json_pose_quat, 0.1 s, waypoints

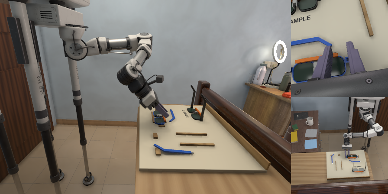R 710 -172 69, 71 11 -70, 16 -99 1, 26. Base. Camera 677 -741 348, -9 93 -35, 99 12 6
{"arm": {"position": [0.710, -0.172, 0.069], "rotation": [0.026, -0.919, -0.075, -0.387], "gripper": 0.026}, "base": [0.000, 0.000, 0.000]}

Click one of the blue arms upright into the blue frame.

{"arm": {"position": [0.721, -0.218, 0.072], "rotation": [0.027, -0.915, -0.070, -0.396]}}
